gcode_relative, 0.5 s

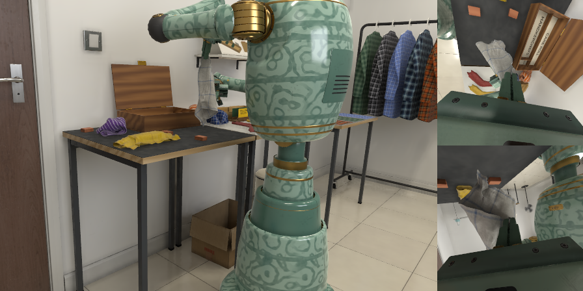R 430 -44 960, -58 74 -34, -79 -62 -1, 2. L 437 20 1146, 37 -17 -91, 93 2 37, 2. Base. Camera -597 1108 1094, 64 -74 -22, -75 -66 4

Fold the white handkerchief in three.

T1 G91 G1 X13.6 Y-11.3 Z11.8 A-6.9 B-4.3 C-4.4 S2.9
T2 G91 G1 X13.8 Y5.4 Z-8.5 A0.3 B1.9 C0.0 S2.8
